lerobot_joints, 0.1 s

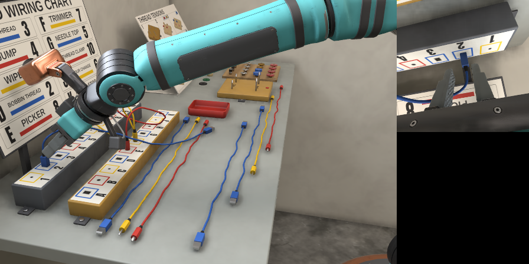R joints -20 9 98 -23 30 31, 858 246 96, 71 5 -70, -8 100 -1, 28. Base. Camera 359 843 455, 28 -87 -41, -95 -31 0
{"j1.pos": -20.1, "j2.pos": 9.3, "j3.pos": 98.3, "j4.pos": -23.1, "j5.pos": 30.0, "j6.pos": 31.2, "grip.pos": 25, "forward.pos": 0.0, "left.pos": 0.0, "turn_left.pos": 0.0}

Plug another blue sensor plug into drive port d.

{"j1.pos": -16.6, "j2.pos": 6.0, "j3.pos": 95.6, "j4.pos": -3.9, "j5.pos": 42.0, "j6.pos": 5.7, "grip.pos": 25, "forward.pos": 0.1, "left.pos": 0.0, "turn_left.pos": 0.0}
